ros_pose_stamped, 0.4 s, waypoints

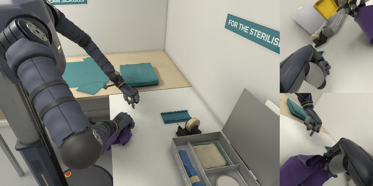R 355 -113 952, 34 31 -89, 65 60 46, 1, tips 16 34 125, 22 51 126, 4 50 126, -13 47 122, -28 49 109. L 445 77 909, 19 -29 -94, -52 78 -34, 0, tips 21 -45 81, 17 -48 125, 6 -44 74, -10 -40 67, -22 -39 60. Base. Camera 236 -794 1611, 23 80 -56, 96 -28 -1
right_pose: {position: {x: 0.3553, y: -0.1133, z: 0.9516}, orientation: {x: 0.390, y: 0.890, z: 0.214, w: 0.097}}
right_gripper: {position: 0.0009}
right_thumb: {thumb_x: 0.0158, thumb_y: 0.0344, thumb_z: 0.1251}
right_index: {index_x: 0.0217, index_y: 0.0509, index_z: 0.1257}
right_middle: {middle_x: 0.0035, middle_y: 0.0496, middle_z: 0.1262}
right_ring: {ring_x: -0.0129, ring_y: 0.0472, ring_z: 0.1219}
right_little: {little_x: -0.0277, little_y: 0.0494, little_z: 0.1092}
left_pose: {position: {x: 0.4447, y: 0.0774, z: 0.9091}, orientation: {x: -0.282, y: 0.943, z: -0.168, w: 0.049}}
left_gripper: {position: 0.0000}
left_thumb: {thumb_x: 0.0214, thumb_y: -0.0447, thumb_z: 0.0806}
left_index: {index_x: 0.0172, index_y: -0.0481, index_z: 0.1246}
left_middle: {middle_x: 0.0062, middle_y: -0.0436, middle_z: 0.0743}
left_ring: {ring_x: -0.0100, ring_y: -0.0399, ring_z: 0.0666}
left_little: {little_x: -0.0219, little_y: -0.0385, little_z: 0.0599}
base: {forward: 0.0000, left: 0.0000, turn_left: 0.000}

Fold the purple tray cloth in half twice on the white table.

right_pose: {position: {x: 0.3568, y: -0.1137, z: 0.9522}, orientation: {x: 0.386, y: 0.892, z: 0.214, w: 0.096}}
right_gripper: {position: 0.0000}
right_thumb: {thumb_x: 0.0160, thumb_y: 0.0474, thumb_z: 0.1214}
right_index: {index_x: 0.0206, index_y: 0.0432, index_z: 0.1227}
right_middle: {middle_x: 0.0040, middle_y: 0.0454, middle_z: 0.1241}
right_little: {little_x: -0.0277, little_y: 0.0499, little_z: 0.1091}
left_pose: {position: {x: 0.4448, y: 0.0783, z: 0.9090}, orientation: {x: -0.282, y: 0.943, z: -0.168, w: 0.049}}
left_thumb: {thumb_x: 0.0214, thumb_y: -0.0446, thumb_z: 0.0806}
left_index: {index_x: 0.0174, index_y: -0.0480, index_z: 0.1250}
left_middle: {middle_x: 0.0063, middle_y: -0.0440, middle_z: 0.0750}
left_ring: {ring_x: -0.0101, ring_y: -0.0399, ring_z: 0.0665}
left_little: {little_x: -0.0219, little_y: -0.0386, little_z: 0.0598}
